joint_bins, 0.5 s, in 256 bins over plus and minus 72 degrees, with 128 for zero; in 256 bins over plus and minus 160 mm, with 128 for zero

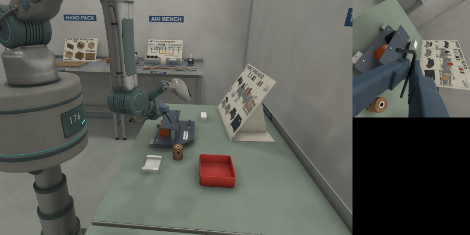R joints 22 55 123 83 66 -42, 472 68 1028, 25 88 -40, 77 7 63, 4. Torso joints 376. Base. Camera 615 -716 1324, -12 92 -38, 99 13 1

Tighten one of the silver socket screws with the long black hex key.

120 148 123 150 159 167 0 128 128 128 128
